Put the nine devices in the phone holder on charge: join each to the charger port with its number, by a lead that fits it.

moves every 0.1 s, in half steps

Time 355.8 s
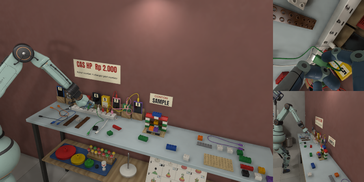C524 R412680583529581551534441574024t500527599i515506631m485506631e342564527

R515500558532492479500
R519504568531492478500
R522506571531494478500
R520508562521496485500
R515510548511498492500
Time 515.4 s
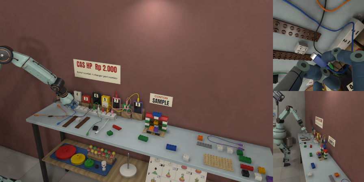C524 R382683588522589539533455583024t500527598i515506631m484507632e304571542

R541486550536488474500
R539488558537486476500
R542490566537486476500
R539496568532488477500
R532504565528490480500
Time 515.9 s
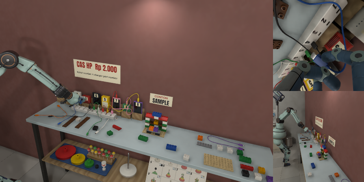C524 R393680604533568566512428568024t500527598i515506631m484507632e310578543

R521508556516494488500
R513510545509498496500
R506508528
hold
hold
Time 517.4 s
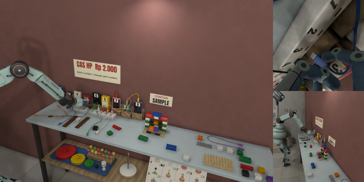C524 R396693621536554576505417556024t500527598i515506631m484507632e317596552

hold
R500506497508496497500
R499512496513494493500
R501514494
R499514498
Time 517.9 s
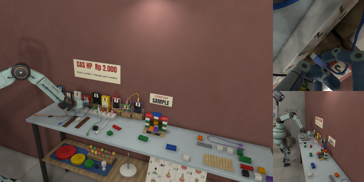C524 R396695621535548580501414551024t500527598i515506631m484506632e319599551

R498512501
R501510502
R501506502
R500504500
hold
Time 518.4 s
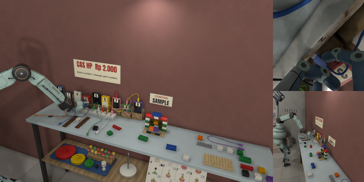C524 R396697621535548580501414551024t500527598i515506631m484507632e320601551

hold
hold
hold
hold
hold
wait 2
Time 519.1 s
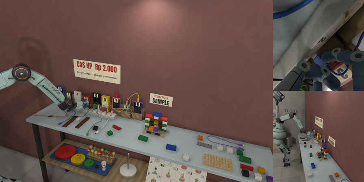C524 R396697621535548580501414551024t500527598i515507631m484507632e320601551

hold
hold
hold
hold
hold
hold
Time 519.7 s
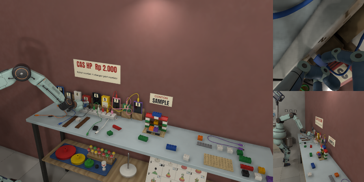C524 R396697621535548580501414551024t500527598i514507631m485507632e320601551

R498502501
R496504501
R496506501
R500506500
R502506499491500504500
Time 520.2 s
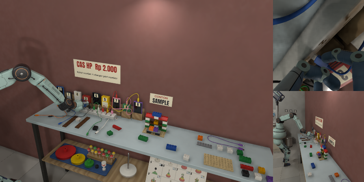C524 R395698621535549580501415552024t500527598i514507631m484508632e320601551

R500504497483500507500
R499500498480500510500
R498500497477500509500
R498500497477500509500
R499500498479502508500
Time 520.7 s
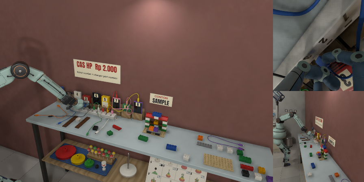C524 R395698620530566569508426567024t500527598i514508631m484508632e318597552

hold
R500500500496500501500
hold
hold
hold
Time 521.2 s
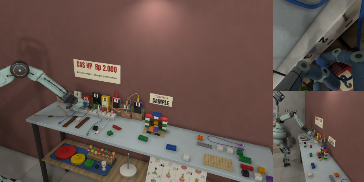C524 R395698620530569566509429570025t500527598i514508631m484508632e317596553

hold
hold
R498500501495500504500t500488517i500501503m503500501
R498500501491500504500t500462532i505504503m498503501
R500500500488500504500t500457530i506504503m497504501
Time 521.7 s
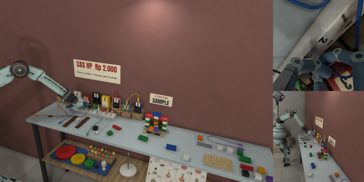C524 R395698620529572563510433573013t500506621i516509633m483509633e316596553

R500498500489500505500i506504501
R503492500491504509500t500479508i502501500
R504488502494506512500t500479508i500500499m499500500
R505480504495508514500t500480507
R506474505496510515500t500488503i499499499m500499499
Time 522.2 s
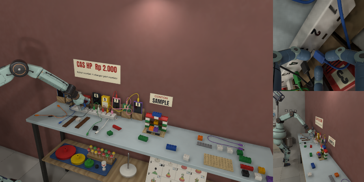C524 R396694620524579556520439577032t500473634i519511633m481511633e315595554

R506478505495510516500t500501500
R506486505495510516500t500506499
Rt500507499
R501500502500502503500
hold
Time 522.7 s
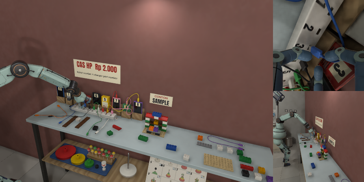C524 R396691621520583553529443577027t500478633i519511633m481511632e316596554

hold
hold
R495498489
R490496480
R488494477
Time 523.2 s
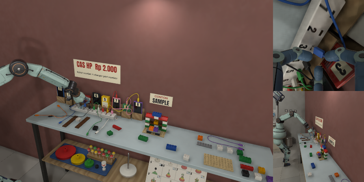C524 R395691618520582553529443577027t500478633i519511633m481511632e315594553

R489496481
R493498490
hold
hold
R500500500t500507501i496498501m504498501
Rt500504504
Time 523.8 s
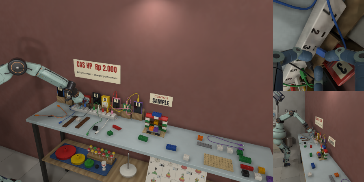C524 R394690616520582553529443577026t500480633i518511633m482511632e314591552

Rt500510497i496498501m504498501
Rt500512495i496498501m504498501
Rt500512494i496498501m504498501
Rt500511494i496498501m504498501
Rt500511493i496498501m504498501
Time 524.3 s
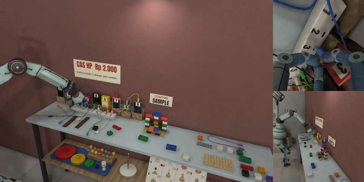C524 R394690616520582553529443577006t500496629i513507635m487507634e314591552

Rt500510492i498498501m503498501
Rt500510492i499499502m501499502
Rt500510492i500500502m500500502
Rt500509492i501501503m499501503
Rt500508492i502501503m498501503
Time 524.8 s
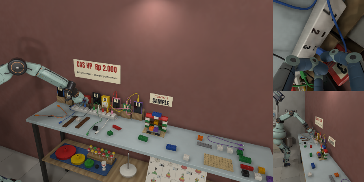C524 R394690616520582553529443577009t500511617i511507637m489507637e314591552

Rt500508493m498501503
Rt500507493i502501503m498501503
Rt500507493i502501503m498501503
Rt500507492i502501503m498501503
Rt500507492i503502502m497501502
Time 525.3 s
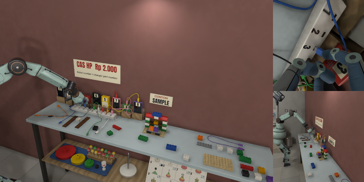C524 R394690616520582553529443577021t500522606i515508642m486508642e314591552

Rt500505494i503502502m497502502
Rt500503498i503502503m497502503
hold
Rt500501502i502501502m498501502
Ri502501501m498501501
Ri501501501
hold
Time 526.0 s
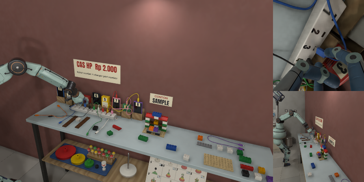C524 R394690616520582553529443577032t500528602i519511646m481511646e314591552

hold
R500502500495494494500
R501504502492486489500
R501504502491482487500
R503504500489482485500
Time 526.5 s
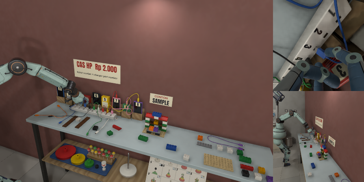C524 R394691617521584551519446582033t500528602i520512646m480511646e314592553

R501504502489484485500
R500504500491484487500
R500504500492484486500
R501504502492484486500
R502506506494490492500
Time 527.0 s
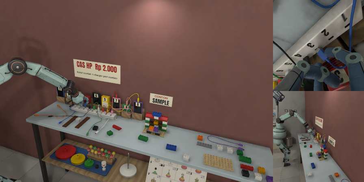C524 R394692617525585547498452587033t500528602i520512646m480511646e313592554

R501510512
R502510513
R502508513
hold
R500502503
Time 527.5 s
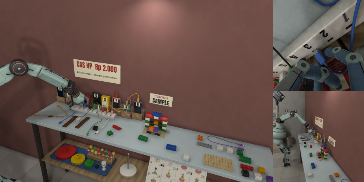C524 R395694619525585547497453588032t500528603i520512646m481511646e314594556

Rm499501502
Rm499502502
Ri494497501
Ri488493494m499502500
Ri488493494m508496499
Ri488493493m513494494
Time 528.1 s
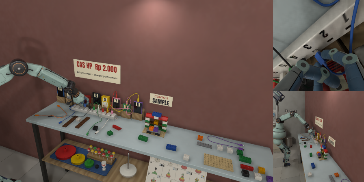C524 R395694619525585547497452588026t500528602i511506643m481510646e314594556

Ri489494493
Ri488495493m511495494
hold
Ri488498494m510497496
hold
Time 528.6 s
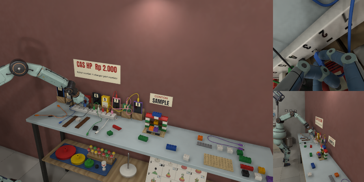C524 R395694620525585547497452588022t500528603i510503642m482507646e314594556

Rt500500498
Ri489498494
hold
hold
R500498500500506500500
R500496500500512500500
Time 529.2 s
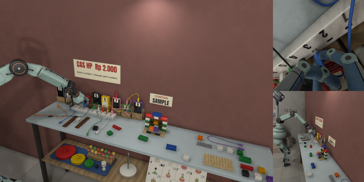C524 R395694620526585546498452588022t500528600i510503642m482507646e314594556

R500496503502522499500
R498498504503532500500
R498498504501534502500
R498500504501534502500
R498500504501534502500
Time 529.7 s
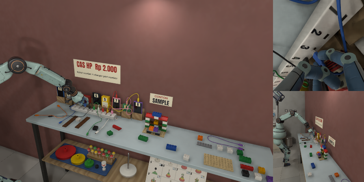C524 R395693620537584539522451584022t500528601i510502641m482507646e310591559

R497500502501532502500
R498500501503528500500
R500500503502524499500
R500500503500516500500
hold
